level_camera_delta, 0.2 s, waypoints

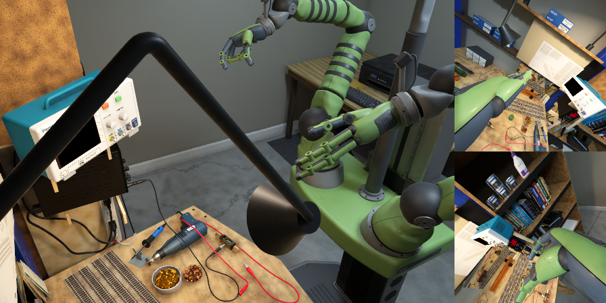R 27 421 1057, -22 45 -87, -88 30 37, 46, tips 15 -5 145, 15 77 144, 6 33 81. L 185 410 661, -66 51 55, 56 -16 82, 31, tips 63 -122 85, 27 -162 112, 4 -174 119. Camera 1848, 0 57 82, 100 0 0

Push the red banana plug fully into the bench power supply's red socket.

R476532452500495485489t500506500i500488500m500500500 L476522513488508505501t500500500i500500500m500500500
